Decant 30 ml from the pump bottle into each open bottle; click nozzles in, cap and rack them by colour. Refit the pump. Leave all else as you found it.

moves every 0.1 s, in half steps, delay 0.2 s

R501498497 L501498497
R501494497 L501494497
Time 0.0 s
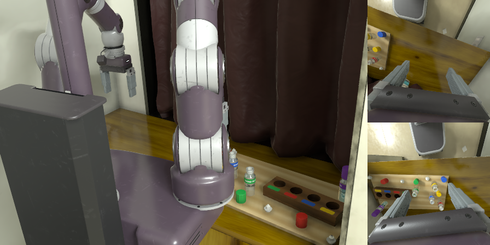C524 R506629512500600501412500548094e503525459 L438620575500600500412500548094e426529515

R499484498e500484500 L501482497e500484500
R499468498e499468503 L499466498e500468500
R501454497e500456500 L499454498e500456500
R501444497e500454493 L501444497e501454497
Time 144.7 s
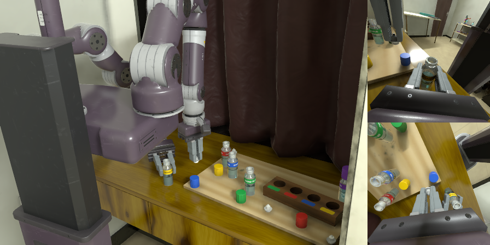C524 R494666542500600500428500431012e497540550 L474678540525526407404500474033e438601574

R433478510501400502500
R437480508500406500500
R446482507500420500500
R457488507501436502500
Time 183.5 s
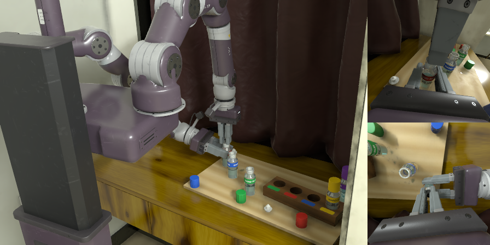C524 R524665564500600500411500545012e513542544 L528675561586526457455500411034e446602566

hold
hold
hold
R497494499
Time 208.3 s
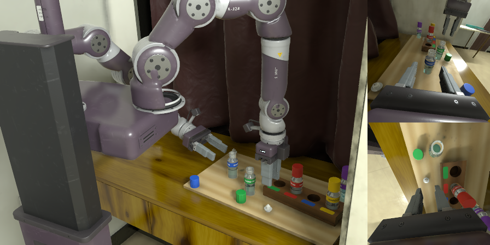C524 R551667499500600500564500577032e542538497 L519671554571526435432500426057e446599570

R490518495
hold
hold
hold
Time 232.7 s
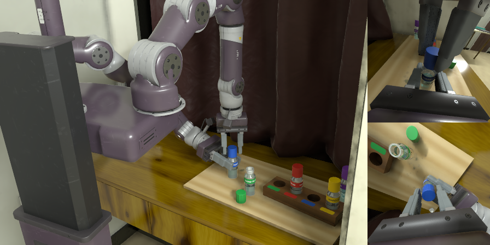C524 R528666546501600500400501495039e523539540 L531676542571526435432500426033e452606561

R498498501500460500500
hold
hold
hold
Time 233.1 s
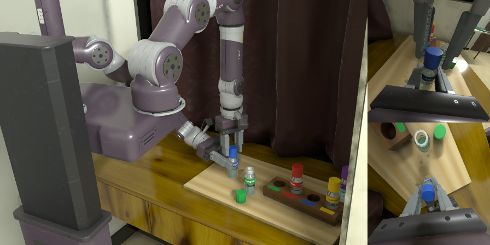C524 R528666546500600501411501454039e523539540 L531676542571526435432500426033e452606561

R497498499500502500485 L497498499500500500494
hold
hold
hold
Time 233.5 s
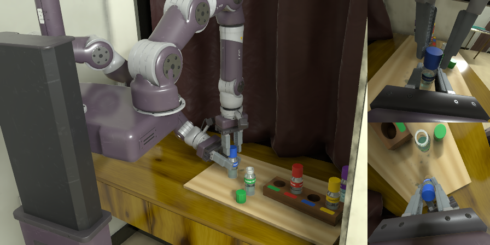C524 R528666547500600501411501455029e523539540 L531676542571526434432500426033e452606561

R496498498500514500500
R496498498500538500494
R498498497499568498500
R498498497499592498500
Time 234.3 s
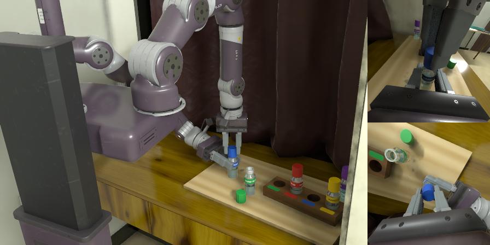C524 R528666547501600500404501527029e523539540 L531676542571526434432499426033e452606561

R496500498500608500500
R495500496500606500500 L497500499502500499500
R495498496498606501500
R495498496498608501500
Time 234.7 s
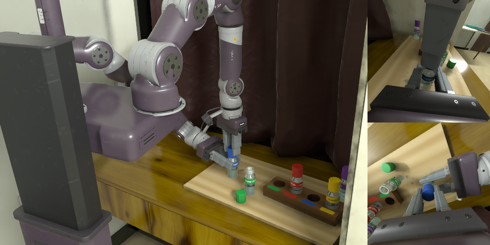C524 R528666547501600500461500592029e522539539 L531676542571526434432499427033e452606561

R496498498498608501500
R495498496498606501500
R495498496500608500500
R495498496500608500500
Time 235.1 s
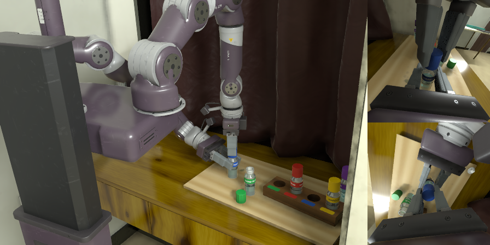C524 R529666547500600499528501596029e523539540 L531676542571526434432499426033e452606561

R493498497498606501500
R493498497498606501500
R493500497500608500500
R495498496500608500500
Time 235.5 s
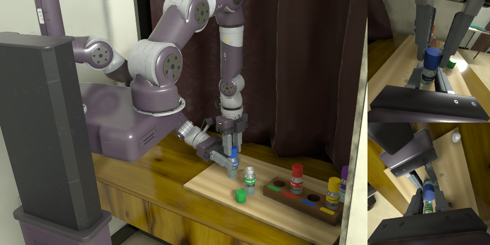C524 R528666547500600499588501547029e523539540 L531676542571526434432499426033e452606561

R495498496501598502500
R496498498501582502500
R496498498500556500500
R496498498500530500500
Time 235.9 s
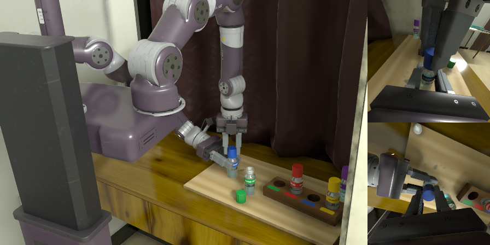C524 R528666546499600500596501471029e523539540 L531676542569526433431499428033e452606561

hold
hold
hold
hold
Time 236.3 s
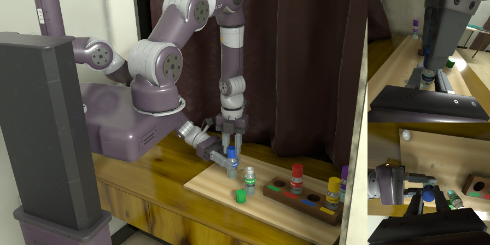C524 R528666547499600500592501461029e523539539 L530676542570526433431500428033e452606561

R495498496
R494498494
hold
hold
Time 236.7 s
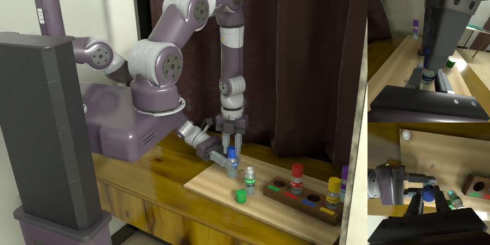C524 R528666547499600501592501461029e523539539 L530676542570526433431500428033e452606561

L501498502
hold
hold
hold
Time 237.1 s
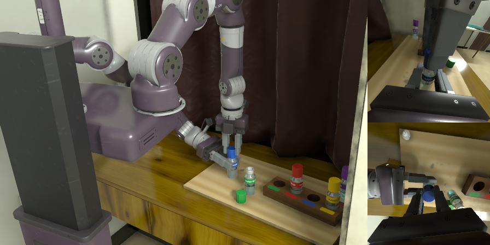C524 R528666546499600501592501461029e523539539 L530676542570526433431500428033e452606561

hold
hold
hold
hold
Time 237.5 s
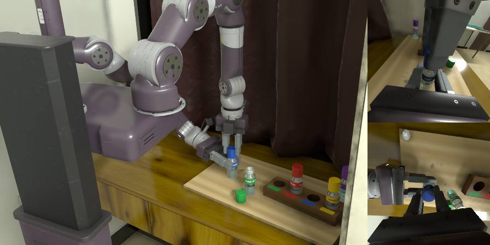C524 R528666546499600501592501461029e523539539 L530676542570526433431500428033e452606561

hold
hold
hold
Re496502498
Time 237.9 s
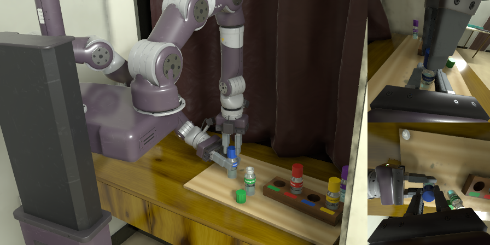C524 R528666546499600501592501461029e523539539 L530676542570526433431500428033e452606561

R495498496498504501500e496502498 L501498502499496498524
Re495502496
R495496496e498500497 L498498504
R496482498499500503500 L486492511500496500500
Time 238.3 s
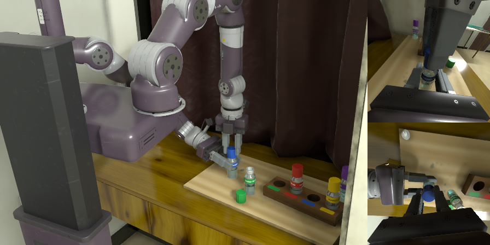C524 R528666546499600500591501459029e523539539 L531676542570526433431500427057e452607561

R496464498499500503500e497466495 L471488522
R495438499e487446482 L455486534
R496412498 L437486543
R497382495 L416490546500498500500
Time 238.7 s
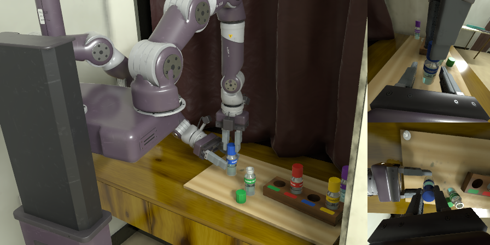C524 R528660547498600501591502459029e522534538 L526674546571526435433500426057e450602565

R500378493 L398496548500496500500
R512384486497496499500 L385500549500496500500
R530398472499492498500 L380504549500496500500
R556434450500484500500 L384504544500496500500
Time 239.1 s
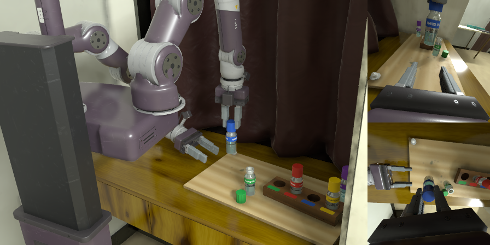C524 R529636545498600500592502460029e514513527 L506673557573526437435500424057e441596575

R580470431500478500500 L397504539
R592492421500476500500 L423504528498498501500
R595500417499474498500 L449502519
R593500418499474498500 L473500509500500500500
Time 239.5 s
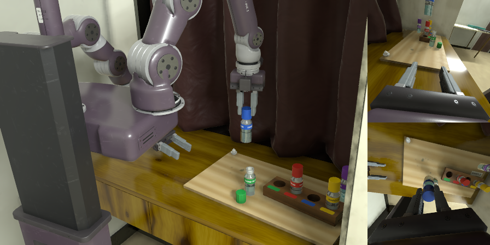C524 R544627532498600501596502473029e519508514 L485674566576525440438500422057e428594583

R593498418499474498500
R593498418499474498500
R593502418499474498500
R591508419499474498500
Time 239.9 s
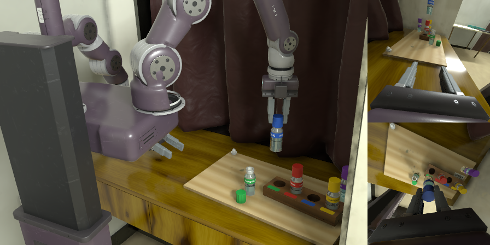C524 R564627515498600500600502491029e529511503 L482674567576525440438500422057e426594585

R586520425499476498500
R560556445499482498500
R534592468501490497500
R513604487501494497500
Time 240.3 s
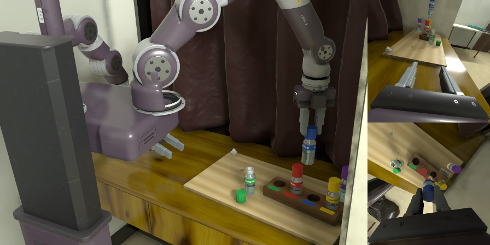C524 R581633500498600499600502507029e540520495 L482674567576526440438500422057e426594585

R502596496
R496574500
R496550500
R496524500
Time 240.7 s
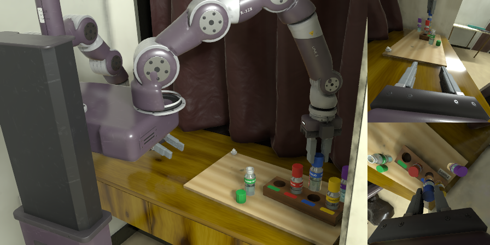C524 R583651499499600499600501510029e547532494 L482674567576526440438500422057e426594585

hold
hold
hold
hold
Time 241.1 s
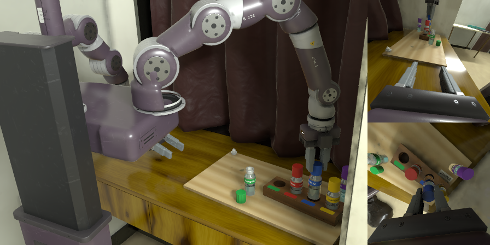C524 R583656499499600499600501510029e549538495 L482674567576526440438500422057e426594585

R500498500
R501498502
hold
hold
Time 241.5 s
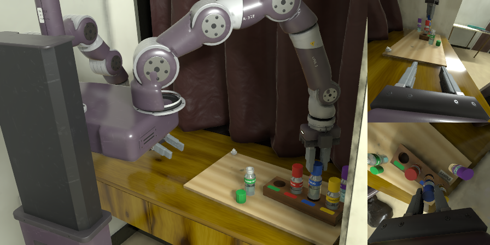C524 R583656499499600499600501510029e549538495 L482674567576526440438500422057e426594585

R497496499
hold
R497500499
R497506499
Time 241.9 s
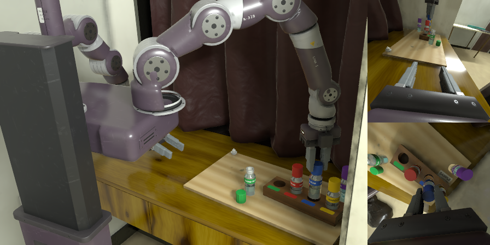C524 R583656499499600499600501510029e549538495 L482674567576526440438500422057e426594585

R497510499
R497512499
R497512499
R497514499
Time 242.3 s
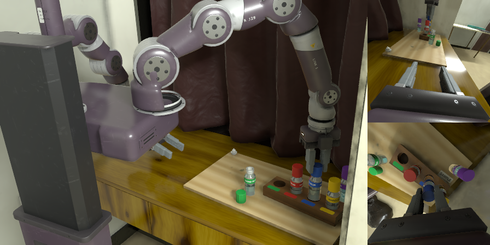C524 R583658499499600499600501510029e550539495 L482674567576526440438500422057e426594585

R497510499
hold
hold
hold
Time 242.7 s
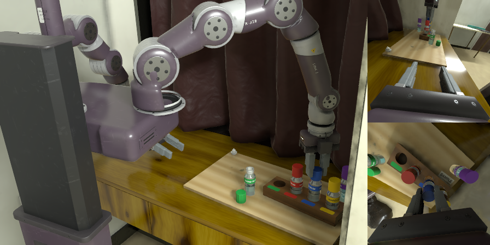C524 R583661499499600499600501510029e551542495 L482674567576526440438500422057e426594585

R497504499
R499512498
R499516498
R499514498500500500519
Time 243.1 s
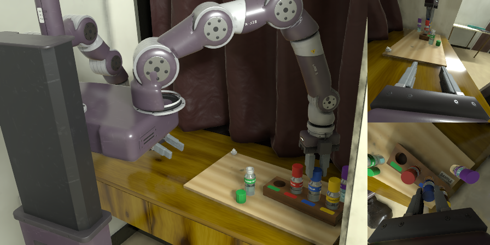C524 R583662499499600499600501510029e551542495 L482674567576526440438500422057e426594585

R497508499
hold
hold
R497494499
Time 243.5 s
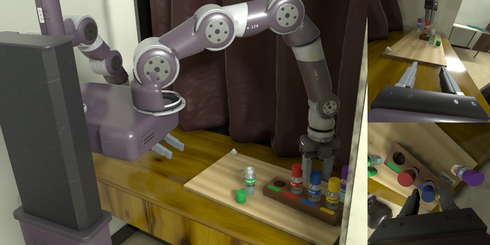C524 R583664499499600499600501510048e552545495 L482674567576526440438500422057e426594585

R497480499
R497464499
R492450502500498500500
R483444506500492500500
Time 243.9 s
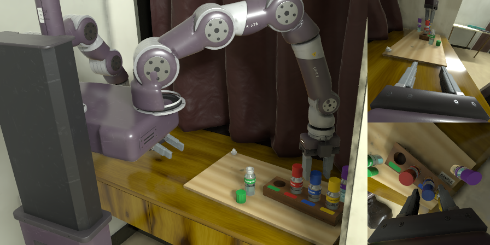C524 R583662499499600499600501510048e552544495 L482674567575526440438500422057e426594585

R454460521500478500500
R425484534500464500497
R401500546501452502500
R389506553501444502500
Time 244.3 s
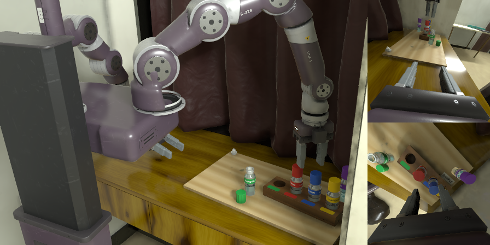C524 R577653502500600499598500521048e547534496 L482674567575526440438500422057e426594585

R385508553501442502500
R388508551501444502500
R403508545501452502500
R418506535500460500497
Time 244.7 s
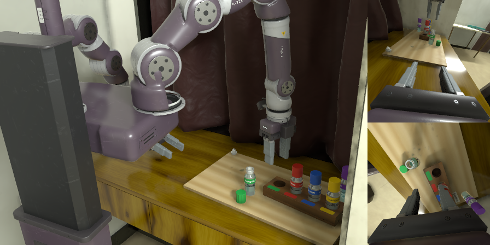C524 R555655513500600499582501557048e541530507 L482674567575525440438500422057e426594585

R440506525500470500500
R459504513500480500500
R477504505
hold
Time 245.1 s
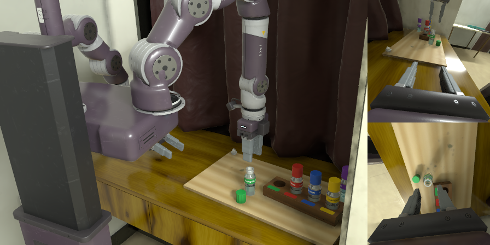C524 R540656521499600500564501577042e534529516 L482674567575525440438500422057e426594585

hold
R499498498
R499498498499500498500
Re476504491
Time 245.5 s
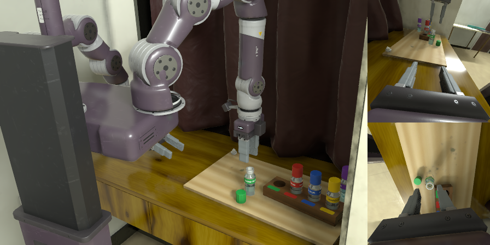C524 R538657521499600500562501578042e533530517 L482674567576526440438500422057e426594585

R497498499
Re482502494
Re482502494
R497498499500500500500
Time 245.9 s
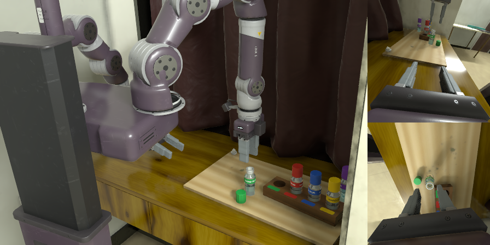C524 R538657521500600500562501578042e532530517 L482674567576526440438500422057e426594585

hold
R499500498 L500498500
R501512497 L514498501
R502526499502500499500 L534496503500498500500
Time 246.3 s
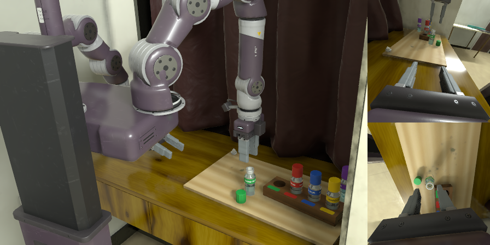C524 R538657521499600500562501578042e532530517 L482674567576526440438500422057e426594585

R503540498 L565492507500494500500
R505544497 L589490512500492500500
R503540498 L601488512500492500500
R499530498500500500494 L598488511502494499500
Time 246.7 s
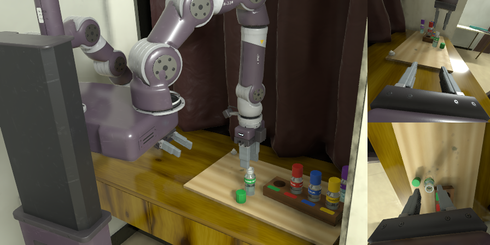C524 R539663521500600500562500578042e535535518 L492673568577525441439500421057e430595583

R496514498 L576490510502494499500
R497502499 L549492508
L523494503500496500500
hold
